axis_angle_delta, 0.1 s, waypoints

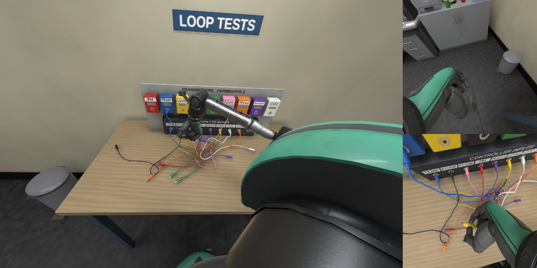R 483 -316 136, 15 68 -72, 11 -74 -67, 1, tips 17 35 106, 18 57 108, 7 45 62, -10 43 56, -22 42 51. L 459 463 176, 26 -37 -89, -56 -81 18, 10, tips 17 -30 106, 18 -65 108, 6 -43 74, -10 -40 66, -22 -39 59. Base. Head -43 37. Camera 97 -59 559, 54 -54 -64, -68 -73 5

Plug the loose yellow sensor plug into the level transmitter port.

right position: 1.6 -0.4 0.6; rotation: -0.04 -0.04 -1.00 9.5; gripper: 0.0; thumb: 0.1 0.8 -0.4; index: 0.2 -0.9 -0.5; middle: 0.0 -0.1 0.0; ring: 0.1 0.0 0.0; little: 0.1 0.0 0.0
left position: -0.1 0.1 0.0; rotation: -0.22 -0.03 0.98 0.6; gripper: 0.9; thumb: 0.0 0.0 0.0; index: 0.0 0.1 -0.1; middle: 0.0 -0.1 0.0; ring: 0.0 -0.1 -0.1; little: 0.0 -0.1 -0.1
base: 0.0 0.0 0.0
head: 0.9 0.0
